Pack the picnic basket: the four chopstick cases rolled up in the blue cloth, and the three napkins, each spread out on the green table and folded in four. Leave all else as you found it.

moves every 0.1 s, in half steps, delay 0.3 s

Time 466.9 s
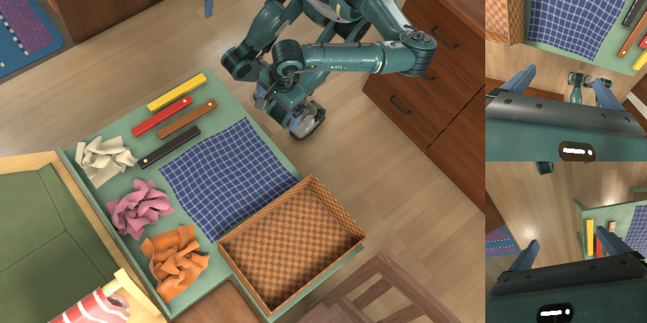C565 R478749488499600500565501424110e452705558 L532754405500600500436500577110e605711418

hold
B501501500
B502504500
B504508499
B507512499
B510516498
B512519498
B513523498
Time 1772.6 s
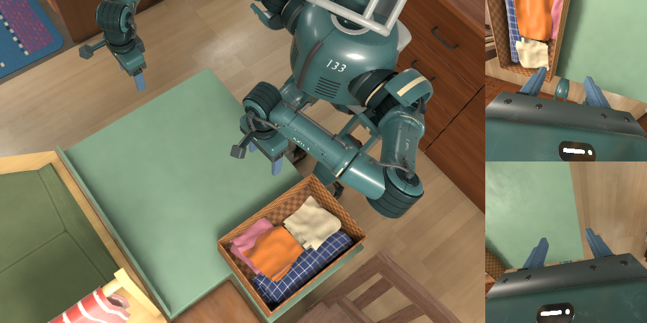C565 R441754427502600498440502580076e462714499 L522748368510599487440517578076e579704332

R500494500502500501500 L485500514
L494500505500500500500
hold
hold
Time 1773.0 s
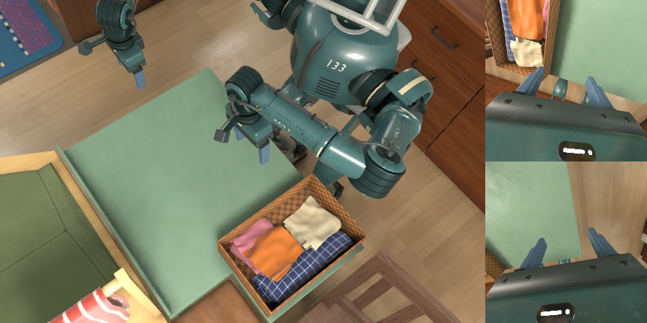C565 R440751428500600500440500580080e463712498 L516748375513598484441520578080e570698340

hold
hold
hold
hold
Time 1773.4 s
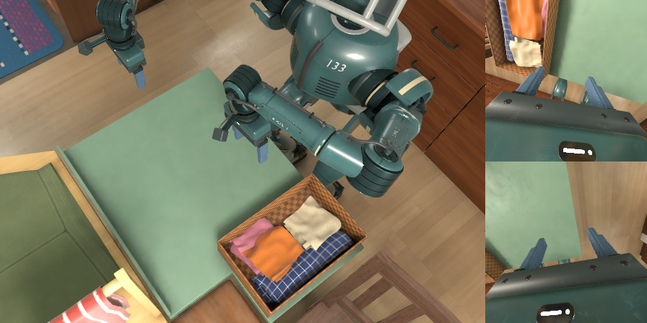C565 R441751428500600500440500580080e463712498 L515748375513598484441521578080e569698340

hold
hold
hold
hold
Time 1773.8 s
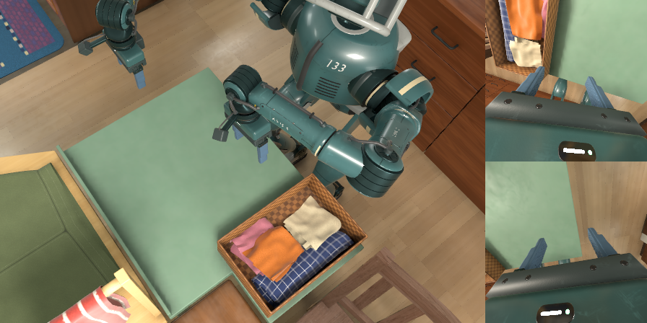C565 R441751428500600500440500580080e463712498 L515748375513598484441520578080e569698340

hold
hold
hold
hold
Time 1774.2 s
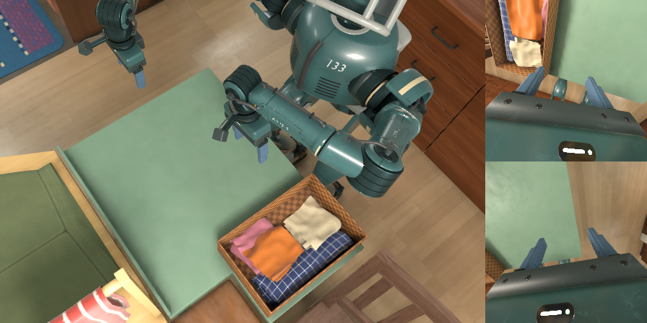C565 R441751428500600500440500580080e463712498 L515748375513598484441520578080e569698340

done
